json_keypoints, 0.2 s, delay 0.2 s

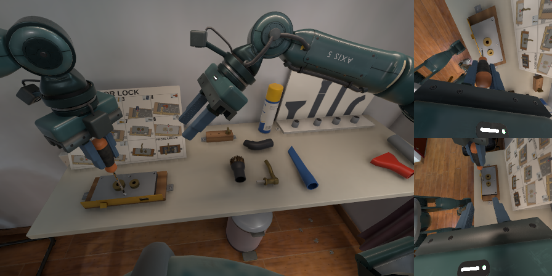R 399 -53 223, 0 69 -72, 100 0 0, 43. L 403 121 171, 0 0 -100, 77 -64 0, 25. Base. Head -14 41. Camera 111 -21 441, 73 -19 -66, -25 -97 0
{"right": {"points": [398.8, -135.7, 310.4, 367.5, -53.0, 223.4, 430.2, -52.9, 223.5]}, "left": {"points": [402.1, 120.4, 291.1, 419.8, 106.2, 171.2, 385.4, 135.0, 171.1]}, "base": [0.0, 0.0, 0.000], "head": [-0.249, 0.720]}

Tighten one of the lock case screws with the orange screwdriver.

{"right": {"points": [399.0, -135.7, 310.1, 367.7, -52.9, 223.2, 430.4, -52.8, 223.4]}, "left": {"points": [402.7, 121.0, 282.1, 412.2, 116.5, 162.1, 394.3, 125.9, 162.0]}}
